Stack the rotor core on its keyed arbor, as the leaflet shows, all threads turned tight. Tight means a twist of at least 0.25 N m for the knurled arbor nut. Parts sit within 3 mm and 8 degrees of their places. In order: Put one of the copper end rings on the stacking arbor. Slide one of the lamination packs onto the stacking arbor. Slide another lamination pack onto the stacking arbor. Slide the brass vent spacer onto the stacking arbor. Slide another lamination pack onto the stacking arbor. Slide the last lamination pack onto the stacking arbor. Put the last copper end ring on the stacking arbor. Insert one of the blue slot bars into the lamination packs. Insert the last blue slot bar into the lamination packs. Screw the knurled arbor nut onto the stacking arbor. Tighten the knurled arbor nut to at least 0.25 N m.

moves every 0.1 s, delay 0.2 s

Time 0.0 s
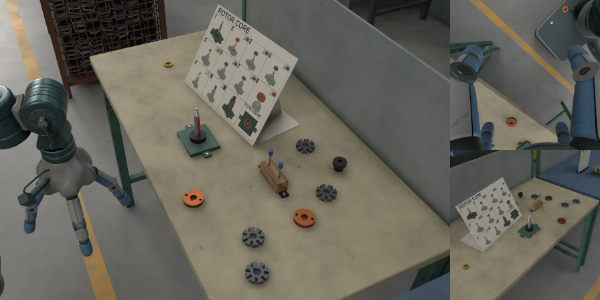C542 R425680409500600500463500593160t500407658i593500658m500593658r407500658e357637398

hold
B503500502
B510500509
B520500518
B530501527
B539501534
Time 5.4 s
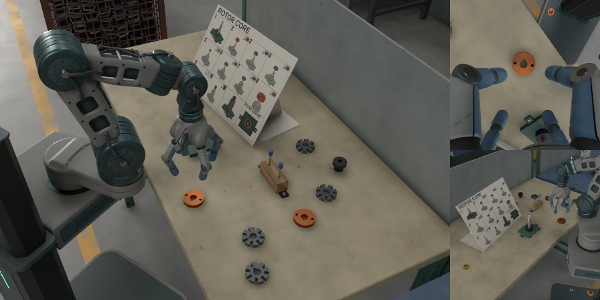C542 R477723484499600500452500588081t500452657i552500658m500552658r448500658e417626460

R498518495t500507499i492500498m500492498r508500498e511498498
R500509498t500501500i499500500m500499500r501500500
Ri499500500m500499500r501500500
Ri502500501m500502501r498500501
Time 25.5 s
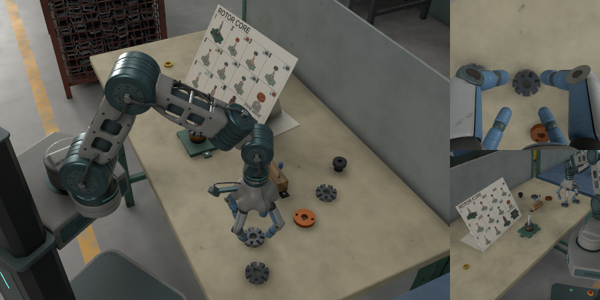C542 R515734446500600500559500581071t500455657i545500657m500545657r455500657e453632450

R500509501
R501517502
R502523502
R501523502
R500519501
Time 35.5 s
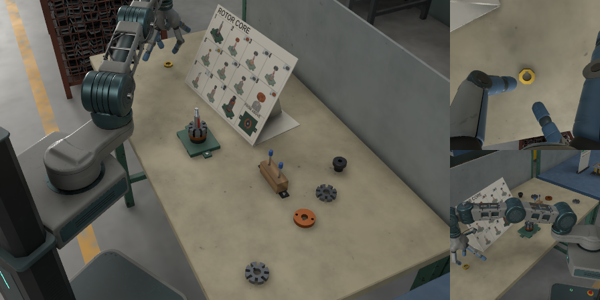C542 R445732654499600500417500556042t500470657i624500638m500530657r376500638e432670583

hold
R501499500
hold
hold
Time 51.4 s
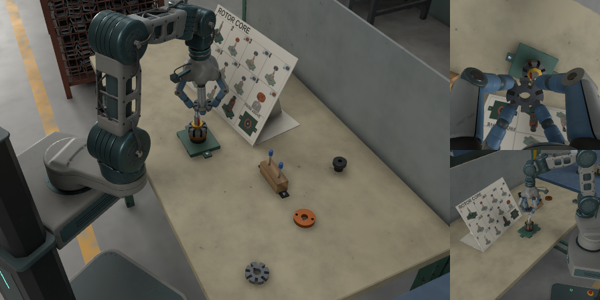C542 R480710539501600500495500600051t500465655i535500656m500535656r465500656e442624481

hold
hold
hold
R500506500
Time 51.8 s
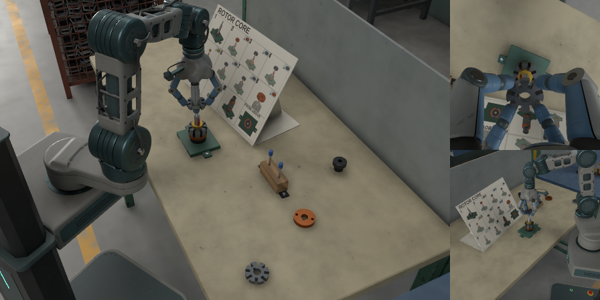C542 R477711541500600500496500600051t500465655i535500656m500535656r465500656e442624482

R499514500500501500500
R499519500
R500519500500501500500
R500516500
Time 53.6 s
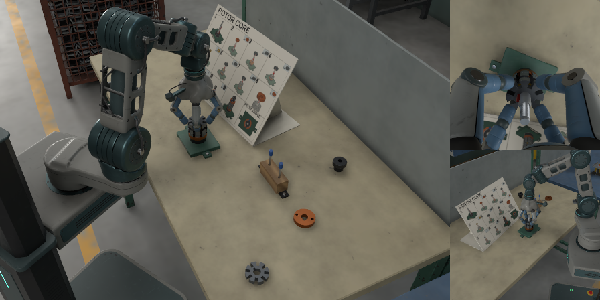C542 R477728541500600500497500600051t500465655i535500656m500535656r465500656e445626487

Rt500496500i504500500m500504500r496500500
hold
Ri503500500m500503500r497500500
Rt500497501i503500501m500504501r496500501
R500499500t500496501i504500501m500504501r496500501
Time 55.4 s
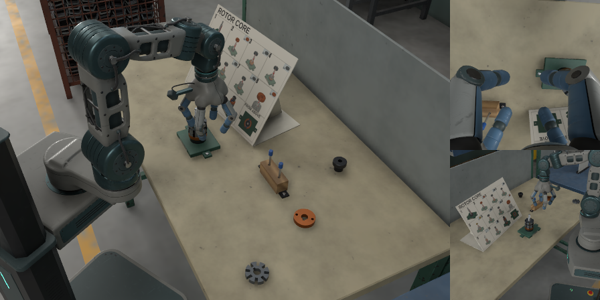C542 R487710510500600501533499594070t500456658i545500658m500545657r456500657e434623465

R520511439500521499500
R520511439500521499500
R520510438499522500500
R520511439499521500500
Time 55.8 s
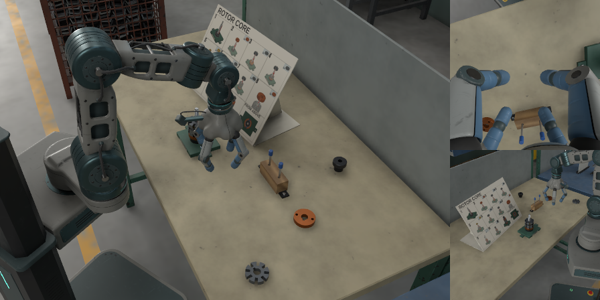C542 R496715483500600501560500580070t500456658i545500658m500545657r456500657e433624458

R521511439499520500500
R520511438499519499500
R520512439499519499500e520510479
R520514441499517499500e523513477
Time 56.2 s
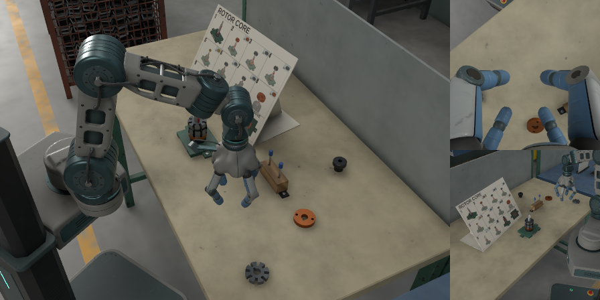C542 R504720456499600501582500557070t500456658i545500658m500545657r456500657e439625453

R519516442499515499500e524515478
R517518451499512499500
R513519463500509499500
R508518477500505499500
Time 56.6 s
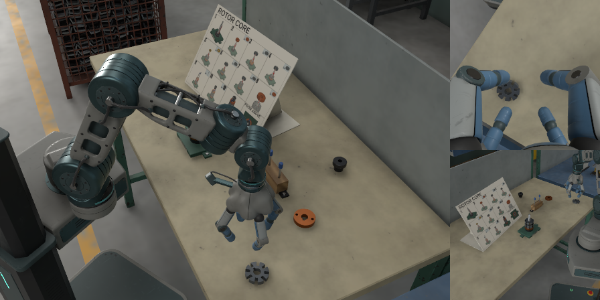C542 R513726430499600501594500534070t500456658i545500658m500545657r456500657e449631444

R505515489499502500500
R502508497
hold
hold
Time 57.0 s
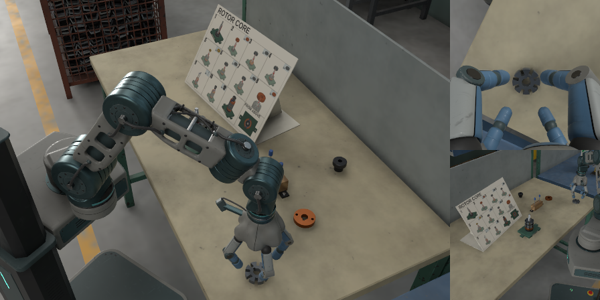C542 R517733419499600501597500526070t500456658i545500658m500545657r456500657e456636438

R500508501
R501518502
R500524503
R500523502
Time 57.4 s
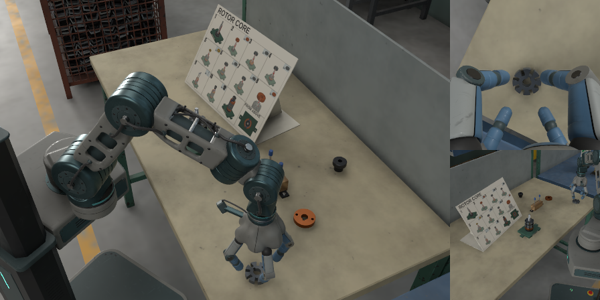C542 R517735419500600500597500526070t500456658i545500658m500545657r456500657e456636438

R500519502
R500513501
R500507500
hold
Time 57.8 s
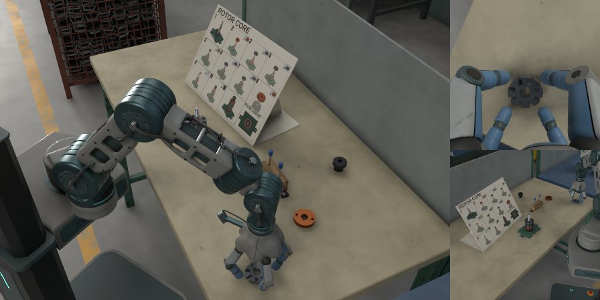C542 R517745420499600500597501526070t500456658i545500658m500545657r456500657e460639438

Rt500499500
Rr499500500
Rt500506500i494500500m500495500r505500500
Rt500512500i488500500m500489500r511500500
Rm500488500r511500500
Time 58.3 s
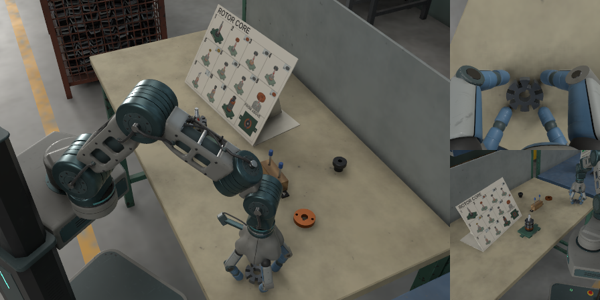C542 R517746420500600500597500526070t500455657i545500658m500545657r456500657e461640437

Rt500506498i489500497m500490497r510500497
Rt500517493i473500488m500473489r526500489
Rt500528486i458500476m500458477r541500477
R499500501t500529485i456500474m500456474r543500475
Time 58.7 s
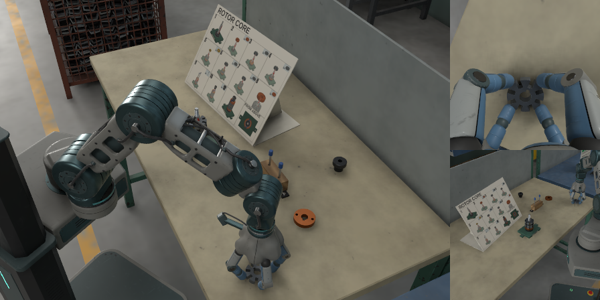C542 R517746420500600500597500526055t500464658i537500658m500537658r463500657e461640437

R499492502i456500474m500456474r543500475
R498483506500497500500
R494474519500489500500
R489471534500480500500
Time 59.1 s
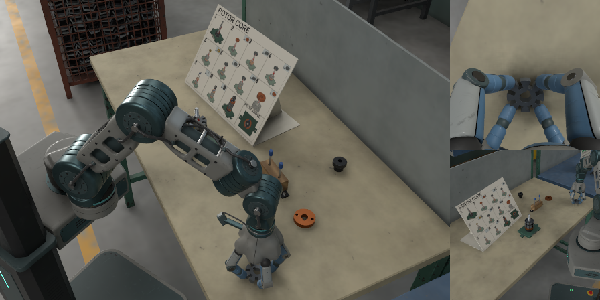C542 R517745420500600500597500526051t500466656i535500657m500536657r465500656e460639438

R485472547500472500500
R482475554500466500500
R481479558500461501500e473487519
R480481559500458501500
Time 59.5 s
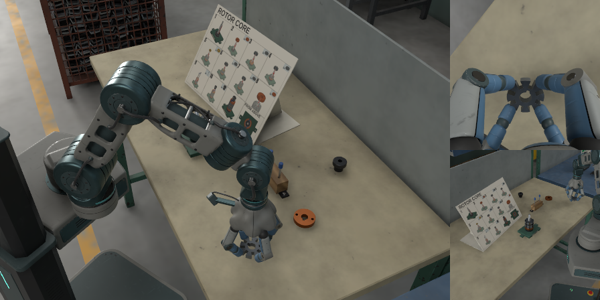C542 R513734433500600500586500551051t500466656i535500657m500536657r465500656e452632445

R480482559500456501500
R481483560501455501500
R481484559501454501500
R481484558500453500500
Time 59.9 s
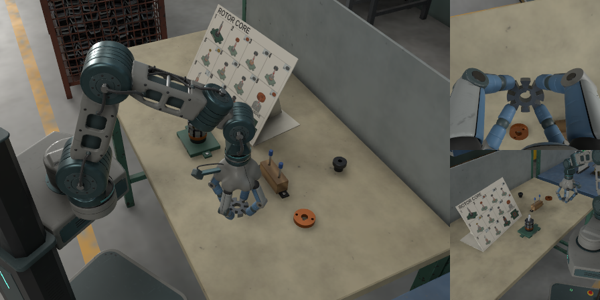C542 R504725458500600499542500591051t500466656i535500657m500536657r465500656e440626453

R481483558500453500500
R481484558500454501500
R481485558501454501500
R481486559501454501500
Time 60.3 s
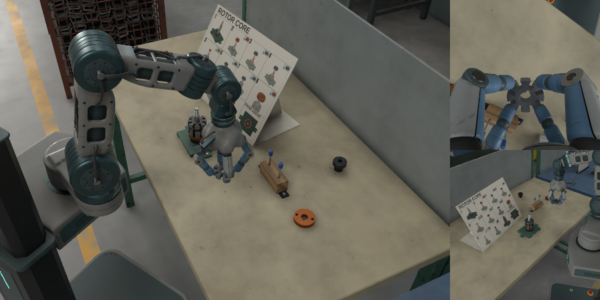C542 R496719483501600499473501596051t500466656i535500657m500536657r465500656e434624458

R480487560500456500500
R480489560500458500500
R481491560501461501500
R481494557500465501500t500527487m500455473r543500474
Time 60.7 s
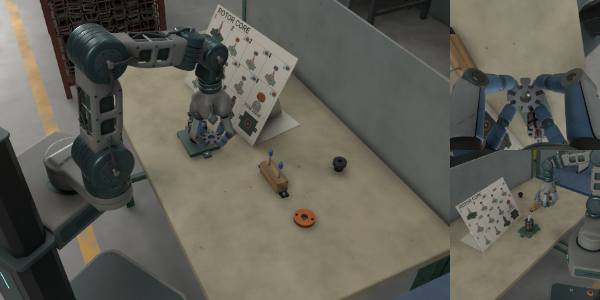C542 R487713508500600500419501558051t500466656i535500657m500536657r465500656e435623465

R484498550500473500500
R486500541501480500500
R490501529501486500500
R494501518501492500500
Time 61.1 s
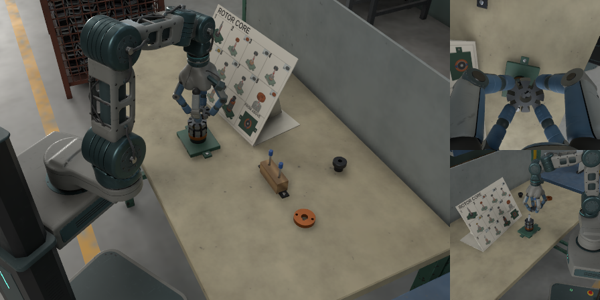C542 R480710532500600499401500510051t500466656i535500657m500536657r465500656e440624476

R497500509501497500500
hold
R500500500500500500500
hold
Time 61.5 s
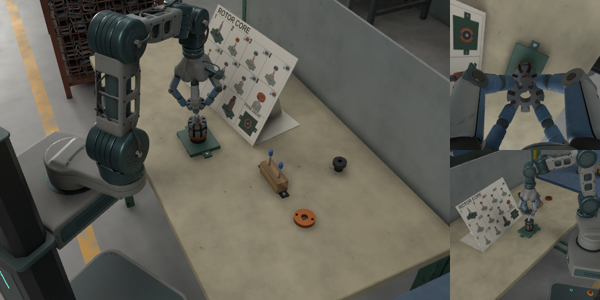C542 R476711541500600500400500496051t500466656i535500657m500536657r465500656e442625481

R501501500
R501506499500500501500
R501513499
R501518500500500501500e505506505
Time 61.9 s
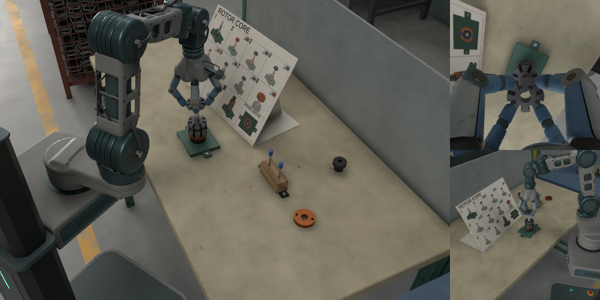C542 R477711541500600500400500495051t500466656i535500657m500536657r465500656e442625482

R500519501499500502500
R500515500
R500512500
R500510500
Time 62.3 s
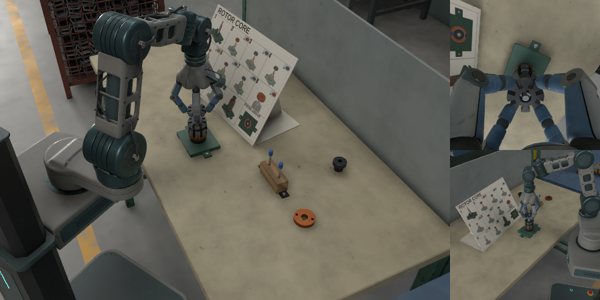C542 R477718541498600499400498495051t500466656i535500657m500536657r465500656e444626484

R500509500
R500508500
R500507500
hold
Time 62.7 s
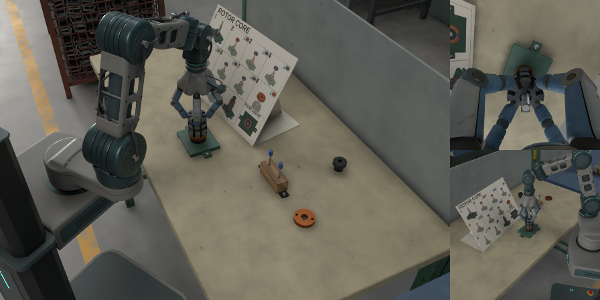C542 R477723541497600499400497495051t500466656i535500657m500536657r465500656e445627486

R500501500
hold
hold
Rt500514495i476500490m500475489r524500490
Rt500501500i501500500m500501500r501500500
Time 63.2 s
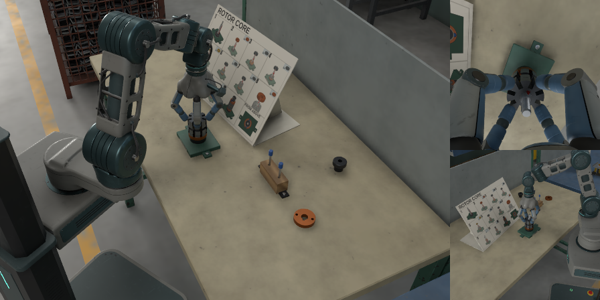C542 R477725541497600499400497495052t500465656i536500657m500536657r465500656e445627486

Rt500498500i502500500m500502500r498500500
Rt500496500i504500500m500504500r496500500
Rt500493500i507500500m500506500r493500500
Rt500491501i507500500m500507500r492500500
Rt500494501m500505500
Rr497500501
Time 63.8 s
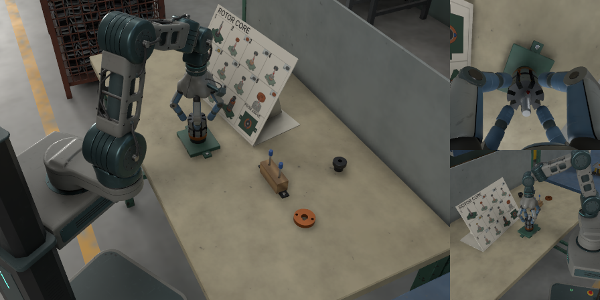C542 R477725541497600499400497495064t500459656i542500657m500542657r459500657e445627486

R500495500
R500486500
R501476499500501500500
R502469497500504500500
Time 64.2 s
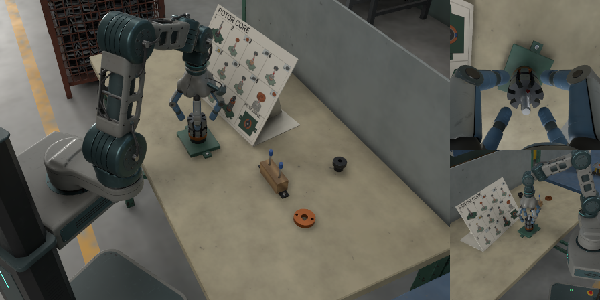C542 R477723541497600499400497495072t500455657i545500657m500545657r455500657e445627486

R508469488500508500500
R516475476500511500500
R525485463499515500500
R532494455499519500500
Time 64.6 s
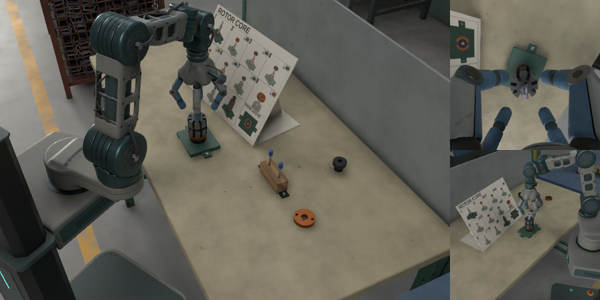C542 R479711538498600500400498504072t500455657i545500657m500545657r455500658e443625481

R535501450499521499500
R535505448499523499500
R535508448500525499500
R536509449500525499500e510505486
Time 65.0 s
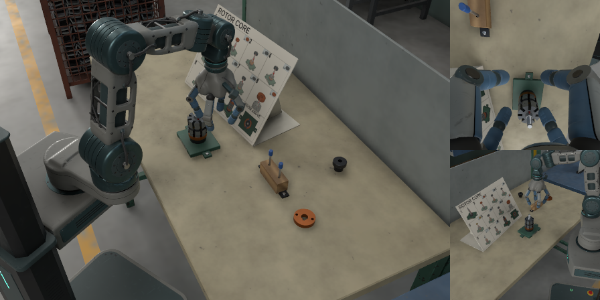C542 R493709518498600500405498532072t500455657i545500657m500545657r455500658e442625473

R537509449499526499500e514507488
R538509450499526499500
R540511452499526499500
R541512453500526499500
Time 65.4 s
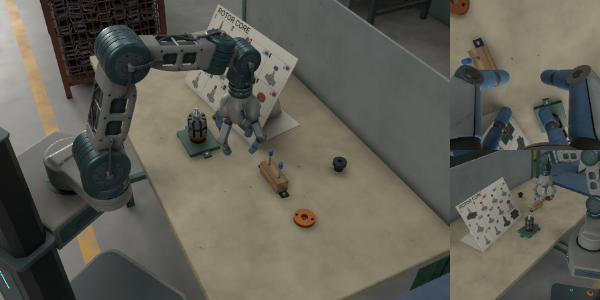C542 R509712496498600500424499565072t500455657i545500657m500545657r455500658e446626467

R542513456500525499500
R545514459499523499500
R548517465499522499500
R550520471499520498500
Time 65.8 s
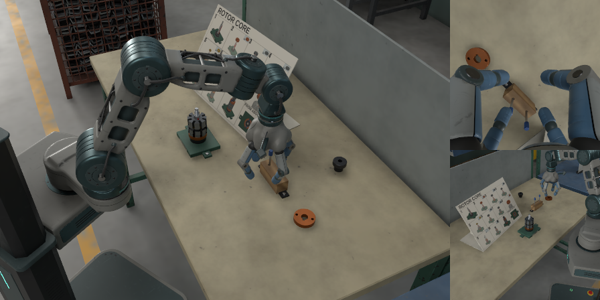C542 R526718476498600501454499589072t500455657i545500657m500545657r455500658e458631463

R545523477499516498500e538529497
R535525484500512499500
R523524490500508499500
R512519496500504498500
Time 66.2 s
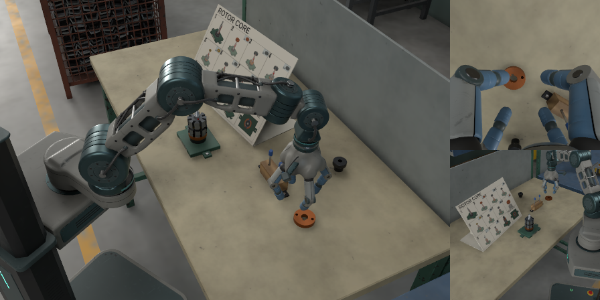C542 R546727464499600500479500598072t500455657i545500657m500545657r455500658e475642461

R505512501
R501505501
hold
R500500501499500500500
